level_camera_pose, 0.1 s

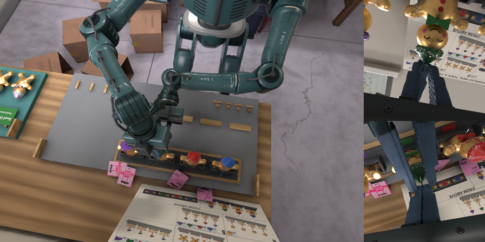R -70 577 114, 16 95 -28, 96 -21 -16, 1. L -63 579 142, -16 17 -97, 99 0 -16, 15. Base. Camera 746, 0 94 35, 100 -1 0
R483644278516595472596479484001 L484645286484517403599500484015 B500500500

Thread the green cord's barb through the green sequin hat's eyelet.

R483644279516595473596479484000 L484645285
